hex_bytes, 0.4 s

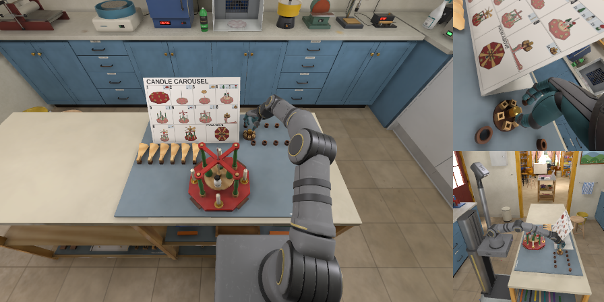R 116 645 664, 0 100 0, -57 0 82, 29, tips 12 18 104, 20 60 105, 6 60 105. Base. Head 0 52. Camera 721, 0 78 62, 100 0 0

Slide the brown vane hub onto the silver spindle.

80680696B7F08157E3C2B7FE8428008007C88018007C8801800800800800800
